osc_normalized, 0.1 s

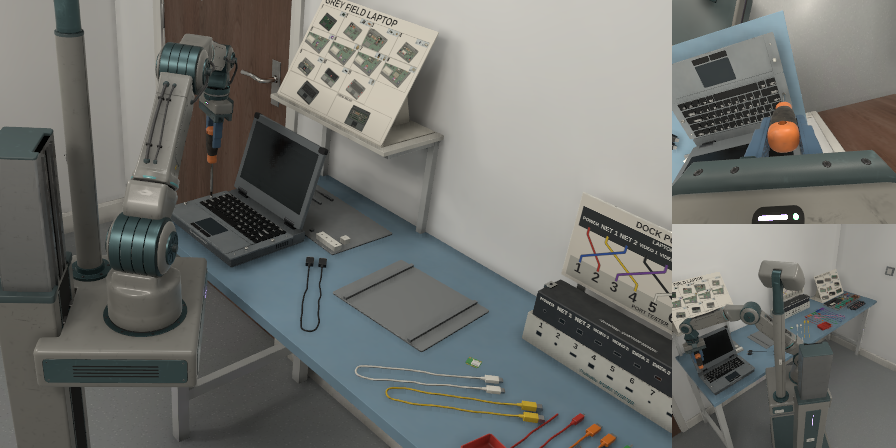R 164 604 203, -5 -2 -100, -43 90 0, 31. Base. Camera 261 -1290 1013, 11 87 -48, 99 -9 8

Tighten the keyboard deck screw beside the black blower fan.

[-0.002, -0.004, -0.003, -0.003, -0.002, -0.356, 0.60, 0.000, 0.000, 0.000]
